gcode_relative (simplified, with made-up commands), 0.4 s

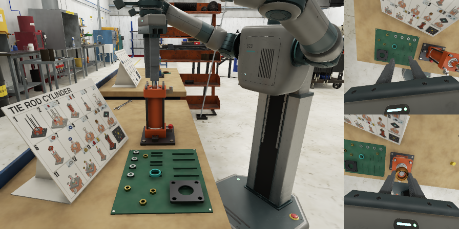R 577 -160 320, 0 0 -100, -50 -87 0, 41. L 707 67 318, 0 0 -100, -19 -98 0, 48. Base. Camera 1016 679 430, -50 -80 -33, -85 53 1

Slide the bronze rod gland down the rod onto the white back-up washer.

T1 G91 G1 X0.8 Y-0.1 Z-41.9 A0.0 B0.0 C0.0 S31.1
